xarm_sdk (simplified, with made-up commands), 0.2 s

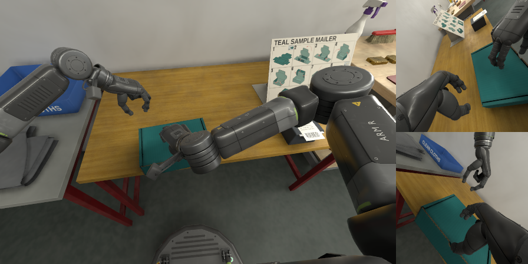R 394 54 107, 19 10 -98, 86 47 21, 67, tips 15 7 125, 23 88 126, 6 89 126, -10 40 66, -21 39 59. L 531 171 161, 1 2 -100, -45 89 2, 34, tips 15 -22 124, 24 -71 126, 7 -71 125, -10 -40 66, -21 -39 60. Base. Head -5 49. Camera 100 -5 570, 61 -6 -79, -8 -100 1
right.set_servo_cartesian([393.9, 53.6, 107.4, 167.6, 0.3, 118.6])
right.set_gripper_position(595)
right.move_thumb(14.7, 6.5, 124.7)
right.move_index(23.3, 88.0, 125.5)
right.move_middle(6.4, 89.4, 125.7)
right.move_ring(-9.7, 39.8, 65.6)
right.move_little(-21.2, 39.1, 59.4)
left.set_servo_cartesian([530.9, 170.6, 160.6, 179.1, 1.1, -153.5])
left.set_gripper_position(298)
left.move_thumb(15.2, -22.3, 124.0)
left.move_index(24.0, -70.9, 125.6)
left.move_middle(6.6, -71.0, 125.1)
left.move_ring(-9.8, -40.4, 66.2)
left.move_little(-21.4, -39.3, 59.6)
base.move(0.0, 0.0, 0.0)
head.move(-4.8, 48.8)

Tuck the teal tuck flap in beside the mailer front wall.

right.set_servo_cartesian([380.0, 59.1, 98.1, 159.1, 0.0, 118.5])
right.set_gripper_position(586)
right.move_thumb(14.7, 6.6, 124.7)
right.move_index(23.3, 87.7, 125.6)
right.move_middle(6.6, 88.3, 125.8)
right.move_ring(-9.7, 39.8, 65.7)
right.move_little(-20.9, 39.1, 59.4)
left.set_servo_cartesian([531.6, 170.7, 160.3, 179.1, 1.1, -153.5])
left.set_gripper_position(301)
left.move_thumb(15.3, -22.0, 124.1)
left.move_index(24.1, -71.1, 125.6)
left.move_middle(6.6, -71.2, 125.2)
left.move_ring(-9.8, -40.4, 66.3)
left.move_little(-21.2, -39.4, 59.6)
base.move(0.0, -0.1, 0.0)
